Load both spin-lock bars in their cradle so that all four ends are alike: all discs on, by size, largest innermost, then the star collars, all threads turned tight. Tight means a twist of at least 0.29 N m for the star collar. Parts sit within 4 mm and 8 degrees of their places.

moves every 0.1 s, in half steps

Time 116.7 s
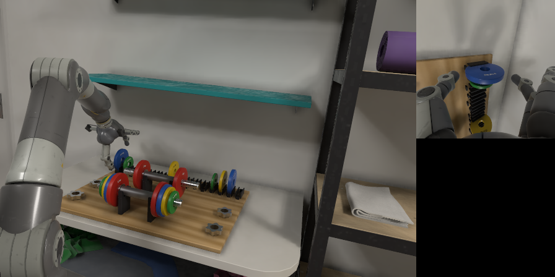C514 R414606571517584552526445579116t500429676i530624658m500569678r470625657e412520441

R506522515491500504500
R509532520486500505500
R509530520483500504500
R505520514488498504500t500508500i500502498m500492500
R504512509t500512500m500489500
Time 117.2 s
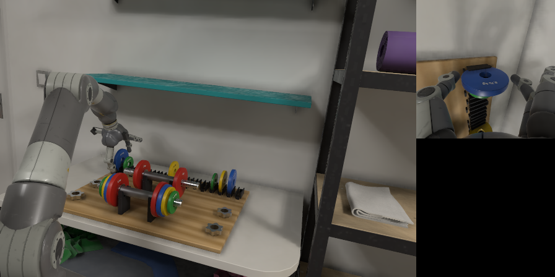C514 R416614576514590541528456586109t500433676i530622659m500565678r470625657e415529451

R501504504m500489500
Rt500507500m500489500
R500500500t500493500m500488500
Rt500500501m500493500
Rt500515500i500499500m500476497r500497503
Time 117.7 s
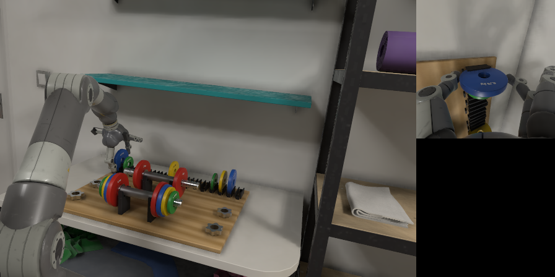C514 R416614576513590542528456585097t500434676i530622660m500555678r470625657e415530451

Rt500530498i500496503m500457491r500493506
Rt500533497i500493505m500451488r500491508
R500488500506502498500t500534496i500494504m500446485r500492506
R500466500520502494500t500536495i500497502r500492506
R499446491520500494500i500499500r500494505
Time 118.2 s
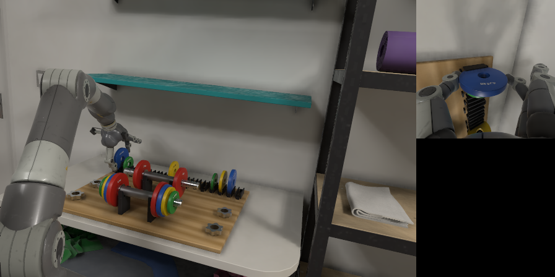C514 R416611576516586549527448581092t500437676i530606671m500552678r470610669e414527448

R496434476m500449485
R495450455494500502500
R493470427486500505500i500504497r500498501
R500484408483500507500m500448485r500496502
R508494402482500505500r500495503
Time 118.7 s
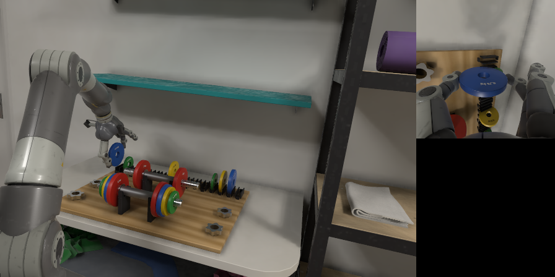C514 R415602558513590542528456585092t500437676i530602674m500552678r470606671e415516435

R519506404482500505500r500495503
R529512407480500506500r500495503
R538512413480500506500
R539512422480500506500
R538510440483500504500
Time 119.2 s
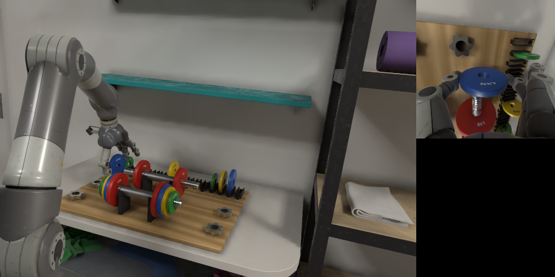C514 R424607535508596527530472591092t500437676i530602674m500552678r470601674e421508423

R537504462489500502500
R529498482494500502500
R514494493
hold
hold
hold
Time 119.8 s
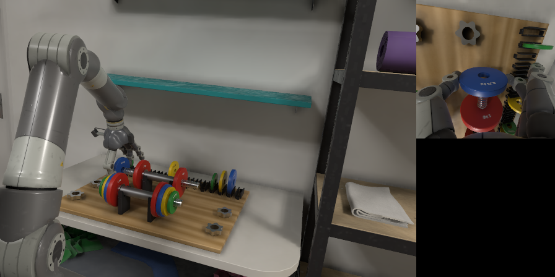C514 R429607531507597523530475592092t500437676i530602674m500552678r470600674e423507421

R511494495
R522494490
R531494488
R535494488
R543494485
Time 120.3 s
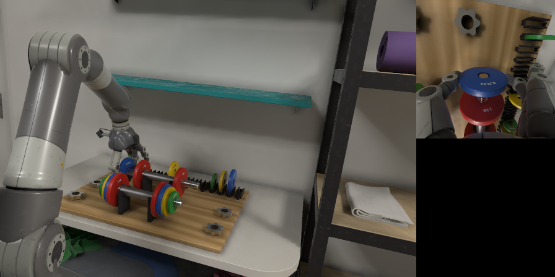C514 R434607529508597523530475592092t500437676i530602674m500552678r470600674e425506420

R551494482
R546496483
R535500488t500528498i500505497m500460491
R522498492t500510500i500502499m500486499
R511498495t500499500i500501500m500501500
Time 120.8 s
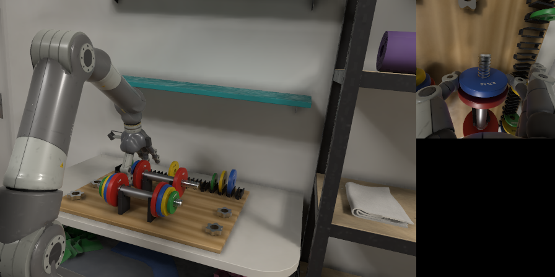C514 R446608525507597524530475592093t500436676i530603674m500553678r470600674e427505417

Rt500498500i500499500m500502500
Rt500497500m500503500
Rt500497500i500497502m500503500
R502500499t500490500i500510494m500515500r500512493
Rt500490500i500515490m500517500r500514491
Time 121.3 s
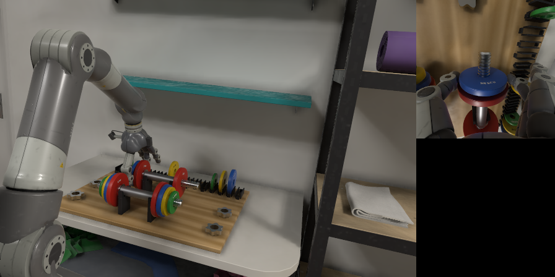C514 R446607525508597524530475592106t500431676i530603673m500560679r470603673e427505417

Ri500515489m500510499r500512492
Rt500500499i500508494m500501499r500509493
Rt500504500i500505496r500510492
Rt500505500i500505496r500509492
Ri500505496
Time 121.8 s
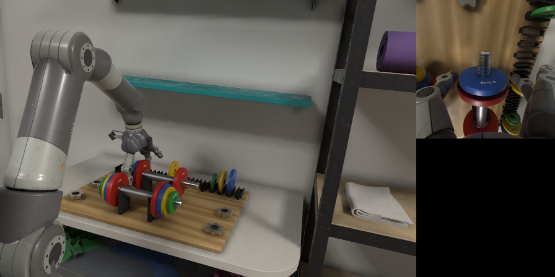C514 R446607525508597523530475592117t500428676i530616665m500568678r470621660e428505417

Ri500505496r500503497
Ri500505496r500502498
Ri500505495
Ri500505496
R496490498i500505496m500501500
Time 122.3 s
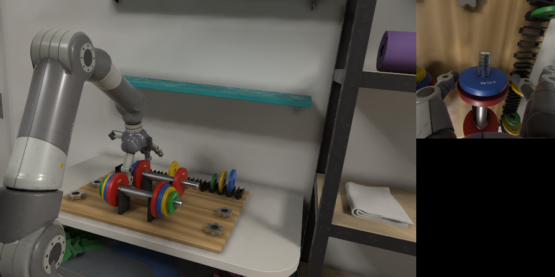C514 R446607525508597523530475592116t500429676i530620661m500568678r470624657e427505417

R489470495i500503497
R502454489503500501500i500503497
R536452478506500498500
R566454472509500496500i500501499
R582454470511502498500
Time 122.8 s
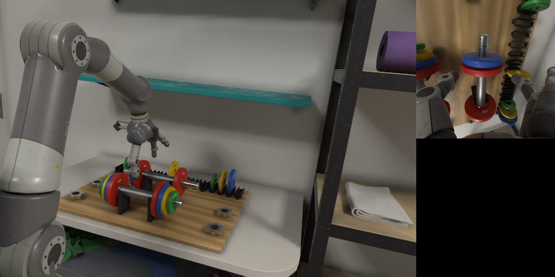C514 R453596521509596528529471591116t500429676i530625657m500569678r470624657e428502408

R587456472511502498500
R589462475509500496500
R591466481509500496500
R595468486509500496500
R598478491509500496500
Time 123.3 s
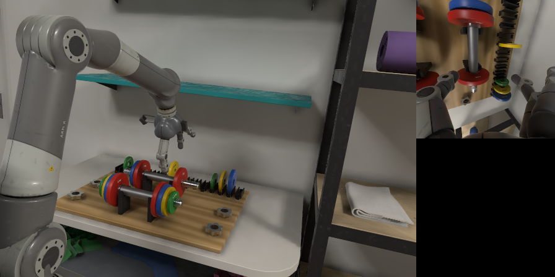C514 R481585514512592538528460587117t500429676i530624657m500569678r470624657e431500401

R601490499512500496500
R600504511512500496500
R596520519509502496500
R591534527509502496500
R586542533509500496500
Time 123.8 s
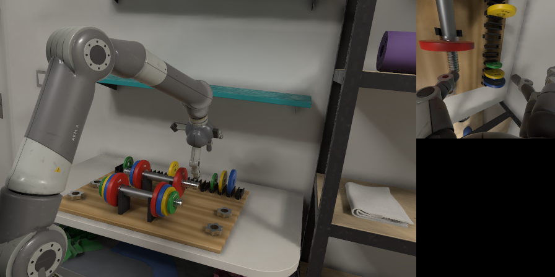C514 R508590519515587546527452583117t500429676i530624657m500569678r470624657e440504409

R581546534508500497500
R580550535508500497500
R577552537508500497500
R574550537508502497500
R560544531
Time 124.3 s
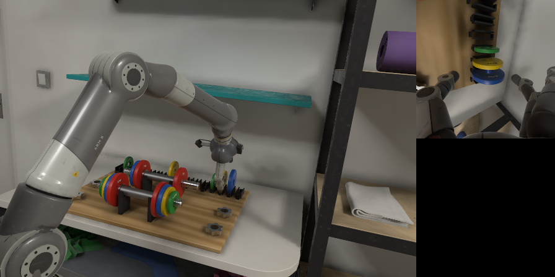C514 R529603529517585550527447580117t500429676i530624657m500569678r470624657e454513422

R545532523
R526518513
R507508507
R499502503502500499500
hold
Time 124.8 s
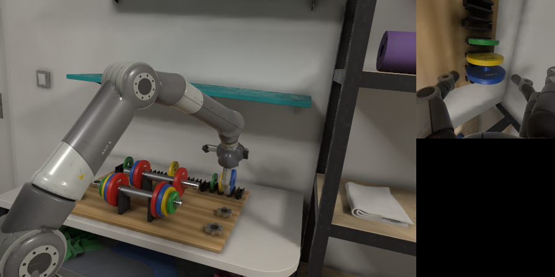C514 R534607532517584551526446580117t500429676i530624657m500569678r470624657e460518426

hold
hold
R500498500
hold
R500498500
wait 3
R504514512494500502500
R506530523488500504500
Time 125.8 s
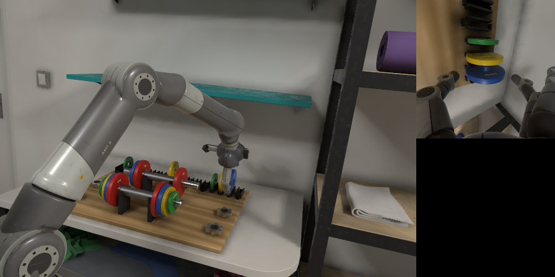C514 R535607532517585550527447581117t500429676i530624657m500569678r470624657e460519428

R505534525485500506500
R507524517486500505500t500504500m500495500
R504514509t500512500m500487500
R502510506m500487500
R501502502500500500500t500509500m500487500
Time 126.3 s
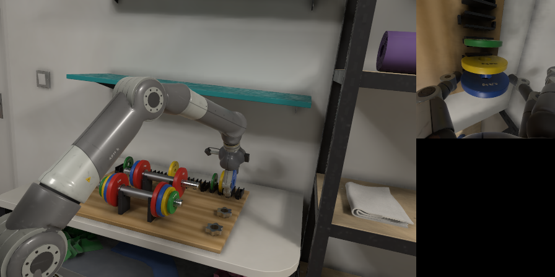C514 R536614537514590542528456585098t500437676i530624657m500558678r470624657e463527436

Rt500494500m500487500
Rt500500501i500499501m500491500r500499501
Rt500515501i500494505m500473497r500496504
Rt500530498i500493506m500456490r500493506
Rt500532497i500492506m500451487r500492506
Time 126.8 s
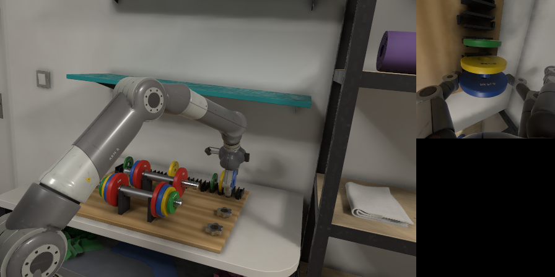C514 R536614537514590542528456585093t500437676i530620661m500553678r470621660e463527436

R500498500502500499500t500536496i500492506m500446485r500492506
R500480500512500496500t500536495i500492506r500492506
R499460498522500492500i500492505r500492505
R495442489i500492505r500492505
R489440476502500499500i500492505m500448485r500492505
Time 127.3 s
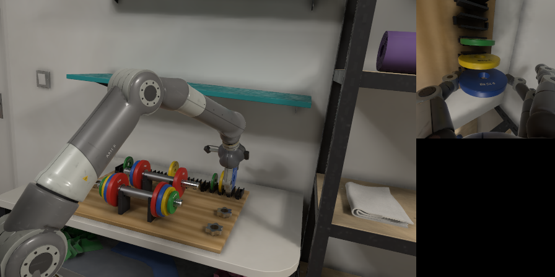C514 R536609537516585550527447581092t500437676i530609669m500552678r470609668e461521430

R479462456491500504500i500492505r500492505
R470486431485500506500i500492504r500492505
R460500421482500505500i500493503r500492504
R453504421480500506500
R445506426480500506500i500497502
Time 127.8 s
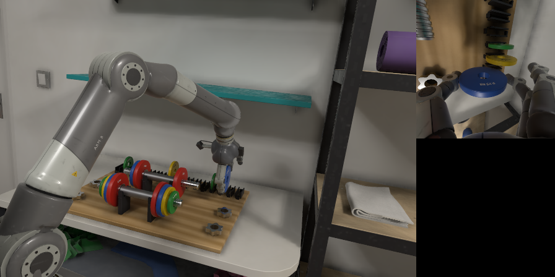C514 R526604518513591539528459587092t500437676i530597675m500552678r470597675e453513422

R439508433480500506500i500498501r500498501
R436508442480500506500
R439508454481500508500
R451504475486500505500
R462498494492500503500
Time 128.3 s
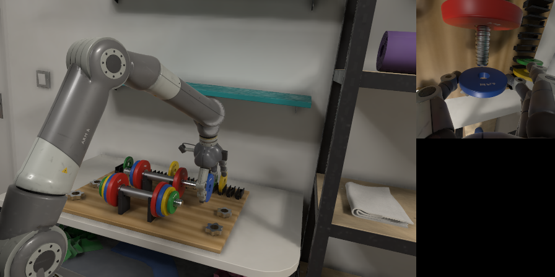C514 R511608504509596525530474592092t500436676i530595676m500552678r470595676e445507416

R478496503
R491496501
hold
hold
hold
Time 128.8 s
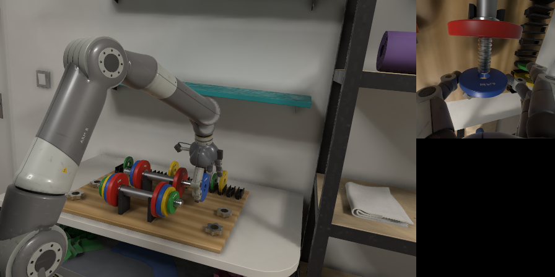C514 R508608505508597524530475592092t500436676i530595676m500552678r470595676e444507416

R489494502
R477494506
R468494510
R466494511
R457494512
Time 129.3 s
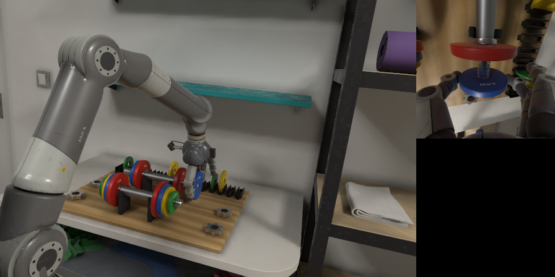C514 R501608507508597524530475592092t500437676i530595676m500552678r470595676e442507415

R447496515
R451496514
R465498512t500528498m500460491
R480498506t500510500m500486499
R488498504t500499500m500501500
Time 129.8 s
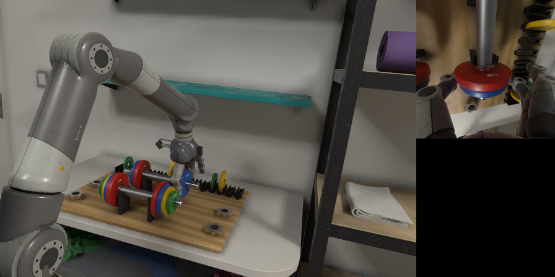C514 R491608511508597524530475592093t500436676i530595676m500552678r470595676e438506415

Rt500498500m500502500
Rt500498500m500503500
Rt500497500m500504500
Rt500491501i500514492m500516500r500514492
Rt500488500i500520489r500517491
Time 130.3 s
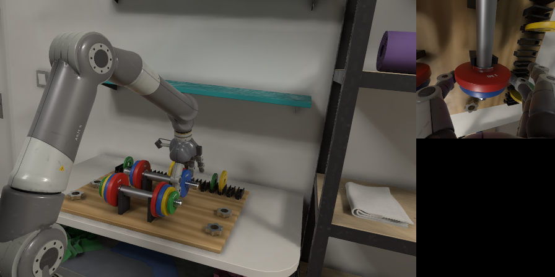C514 R490607511508597524530475592106t500430676i530597675m500560678r470598675e438505415

Rt500492500i500520488m500509500r500519488
Rt500499500i500516489r500516489
Rt500504500i500511492r500512490
Rt500506500i500507494r500508493
R501502497t500506500i500503497
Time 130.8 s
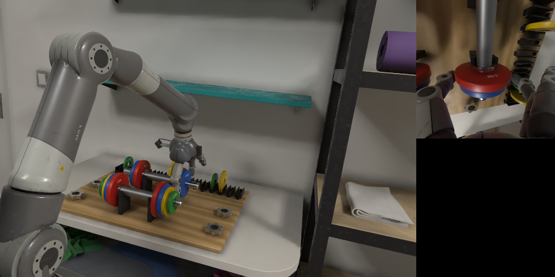C514 R490608511508597523530475592119t500426676i530623659m500569678r470622659e438506415

Ri500502498r500503498
Ri500503497
hold
Ri500505496
R502486496i500503497
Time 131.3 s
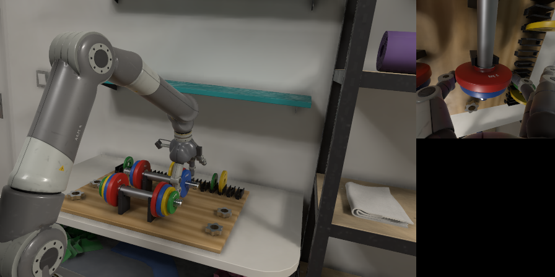C514 R490608510508597523530475592116t500429676i530621660m500569678r470625657e438505415

R506466488i500504496
R524464486506500498500i500502498
R551484489514500495500
R573504501520500494500t500504500m500496500
R587514518524500493500
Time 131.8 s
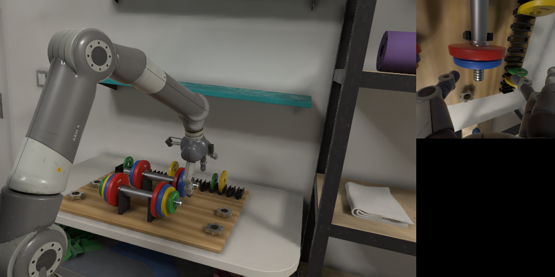C514 R503603509511593534529464589112t500431676i530625656m500567678r470625657e440504410

R586516540524500493500m500496500e533516526
R575512563522500492500i500499501m500495500
R562512576519500492500t500511500i500494505m500481500r500497503
R556514581515500494500t500499500i500500501m500498500r500499500
R545514573512500496500t500499500m500505500r500500499
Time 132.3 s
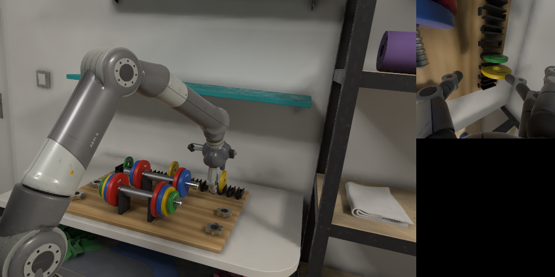C514 R521606526515586548527449582094t500437677i530622659m500554678r470623659e451512422

R532512558509500496500t500497499r500502498
R521506537
R507502517
hold
hold
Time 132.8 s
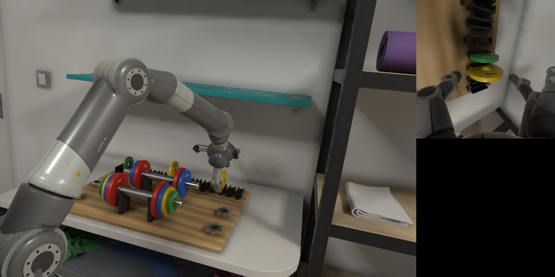C514 R526608534517584552526446580106t500435676i530624657m500563678r470625657e455516427

hold
hold
hold
R499498503
hold
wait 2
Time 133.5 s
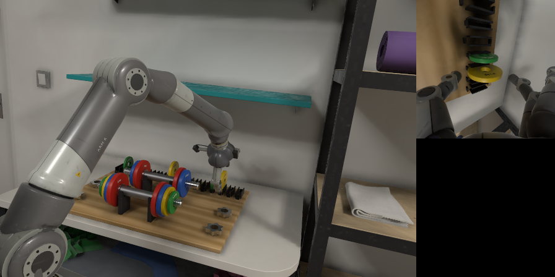C514 R526608535517584552526446580106t500435676i530624657m500563678r470625657e455516427

R502514511491500504500
R506528520480500506500
R507534524477500506500
R505526518482500505500t500508500m500497499
R504514509489500502500t500516500m500489499
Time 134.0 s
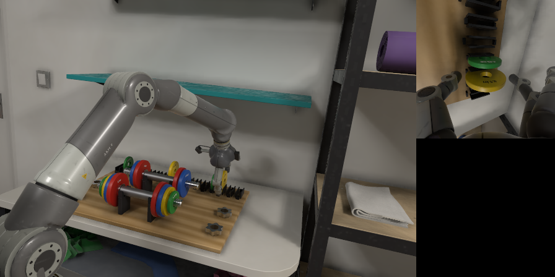C514 R527614538513591540528458586105t500435676i530624657m500563678r470625657e458526438

R502508506496500501500t500514500m500488500
Rt500507500m500487500
Rt500491500m500494500
Rt500504500i500497502m500483498r500497503
Rt500520498i500493506m500466494r500493506
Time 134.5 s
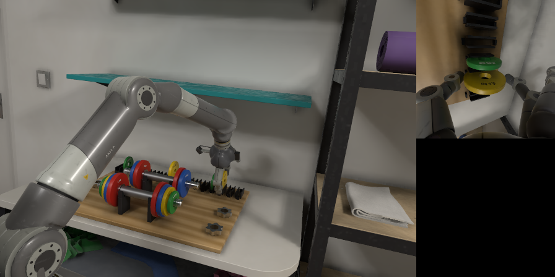C514 R527615540512592537528461588086t500442676i530623658m500550678r470624657e458527440

Rt500532496i500492506m500452487r500493506
Rt500530496i500492506r500492506
Rt500535494i500492506m500448484r500492506
Ri500492505r500492506
R500498500503500501500i500492505r500492505
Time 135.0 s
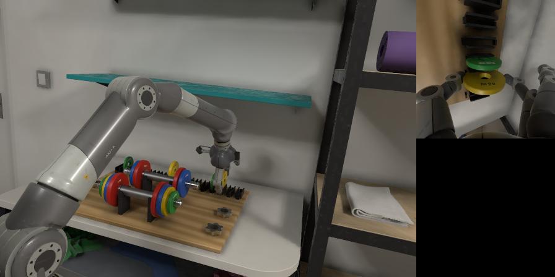C514 R527615540512592537528461588081t500445676i530612666m500549677r470613666e458527440

R500486500515500497500i500492505r500492505
R501470497524500493500i500492504r500492505
R498450494522500492500i500492504r500492505
R494442487511500495500i500493504r500494503
R485460467497500499500
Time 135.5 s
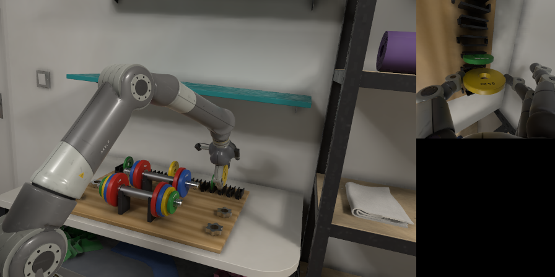C514 R527607538516585550526448581081t500444676i530599674m500549677r470600674e456519431

R475482442486500505500i500495503
R466496426483500507500r500497501
R462502417480500506500
R462504412478500508500r500496501
R461504415478500508500
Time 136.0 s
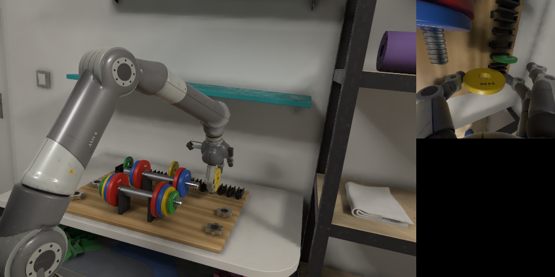C514 R518606518512592536529462588081t500444676i530595676m500548677r470596676e449511422

R465504425480500506500
R469504437480500506500
R468502464485500506500
R467498491
R478498500
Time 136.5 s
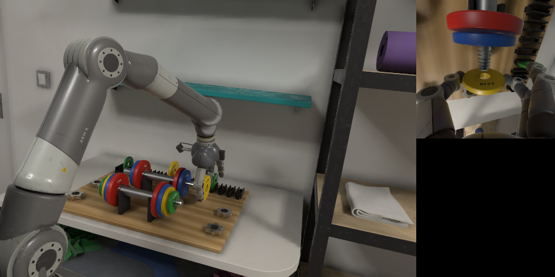C514 R508608505508597524530475592081t500443676i530594676m500548677r470594676e444507416

hold
R502496499498500501500
hold
hold
R499498498
R497498499
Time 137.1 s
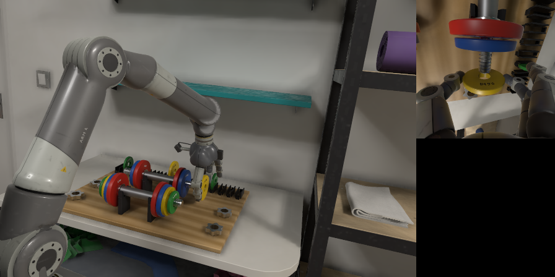C514 R507608505507597523530476592081t500443676i530594676m500548677r470594676e443507417

R489496502
R480494506
R476494507
R474494508
R466496511
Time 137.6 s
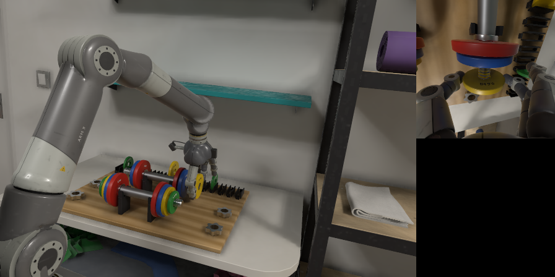C514 R502607507507597523530476592081t500443676i530594676m500548677r470594676e442507416

R456496513
R460496513
R471500508t500528496m500461491
R485500503t500509500m500486499
R491498501t500499500m500501500
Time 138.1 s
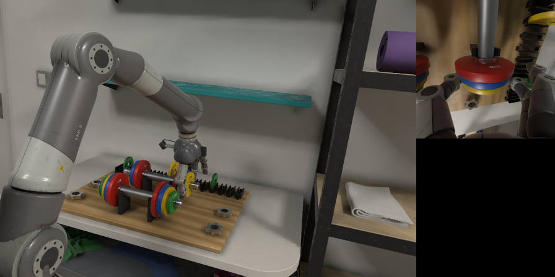C514 R494608509508597523530476592083t500443676i530594676m500549678r470594676e438506415

R494498502t500498500m500501500
Rt500497500m500503500
R497498502t500496501m500503500
R497500502t500490500i500515492m500514500r500514493
Rt500488500i500519489m500514500r500517491
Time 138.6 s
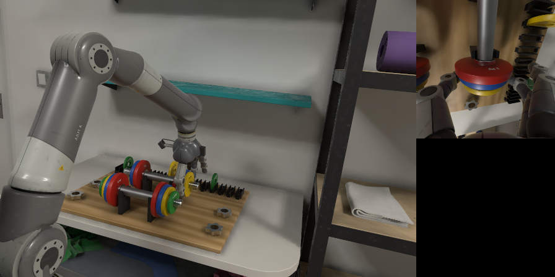C514 R493607510507597523530476592101t500435677i530602673m500558678r470601673e438506415

R502500499t500489499i500523485m500508500r500521488
Rt500496499i500515489r500514490
R502500499t500502499i500511492m500499500r500512491
R499498498t500499500i500507494m500501500r500509493
R503482493t500504500i500504497m500501500
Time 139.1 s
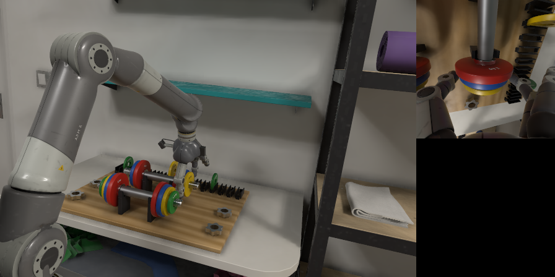C514 R493607509507597523530476592112t500429676i530623658m500563678r470624658e438506415

R505460487502500499500t500502500m500498500
R487444492506500498500t500508500i500500499m500490500r500498501
R460438501509500496500t500502500i500501499m500498500r500499500
R445438519514500495500t500503500i500502498m500503500r500501499
R443446534515500494500t500501500
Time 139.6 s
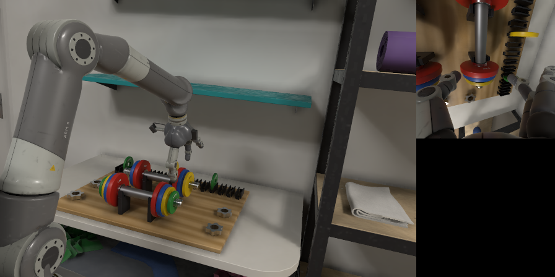C514 R486592510510595531529468590104t500433676i530621660m500560678r470624657e433502405

R455466558515500494500
R468488580517500496500
R481512588517500496500
R488526588515500494500
R490542580514500495500
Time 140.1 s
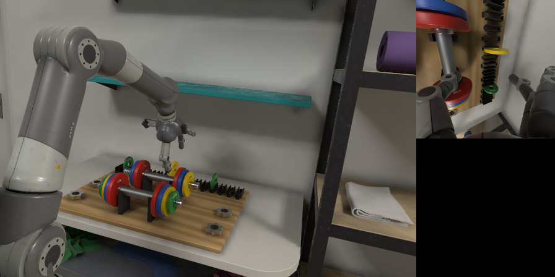C514 R478592533515588545528453584106t500434676i530622659m500563678r470625657e432504412

R488554574512500496500
R487560570512500496500
R487558562509498496500
R490550548508498497500
R492538535
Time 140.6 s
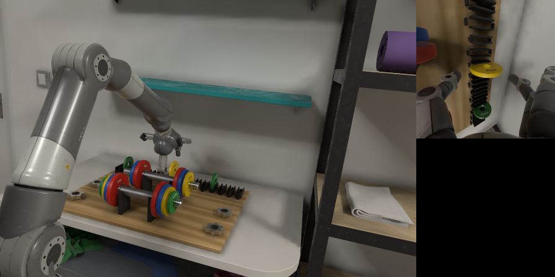C514 R474606550517584551526446580106t500434676i530622659m500563678r470625657e433511427

R498518518
R502506506
hold
hold
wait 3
R501500497
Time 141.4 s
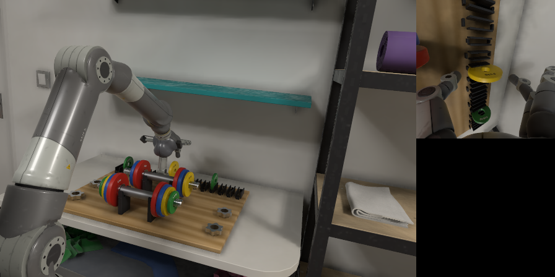C514 R474608551517584552526446580106t500434676i530622659m500563678r470625657e433512429

hold
hold
hold
R505514511491500504500
R508528522480500506500
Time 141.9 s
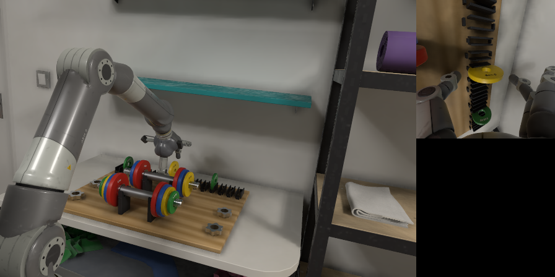C514 R475610552515587547527450582106t500434676i530622659m500563678r470625657e434513431

R510534525478502508500e505542557
R506524520482502505500t500506500i500502498m500496500
R501514512489500502500t500514500m500488500
R502508506m500488500
R501502502t500508500m500488500
